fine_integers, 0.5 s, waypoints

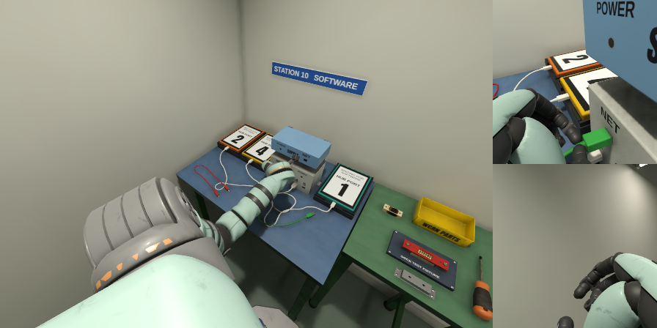R 473 -218 258, 77 34 -54, 61 -63 48, 14, tips 14 21 91, 14 58 91, 5 36 63. L 481 509 76, 60 17 -78, 27 -96 0, 0, tips 14 -29 91, 16 -44 92, 6 -37 62. Base. Head 55 42. Camera 60 69 672, 40 62 -68, 82 -57 -4
47286,-21791,25815,23335,13073,14654,1366,1426,2082,9055,1434,5766,9122,535,3650,6252,48128,50877,7577,-28572,-3848,-9928,0,1412,-2931,9067,1578,-4410,9175,570,-3693,6178,0,0,0,9669,7251

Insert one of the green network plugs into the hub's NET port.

47259,-21799,25810,23336,13077,14640,1352,1430,2097,9049,1432,5765,9126,550,3655,6204,48905,50911,7590,-28579,-3840,-9941,48,1611,-4442,8127,1903,-2962,8149,573,-3703,5661,2,2,-3,9659,7252
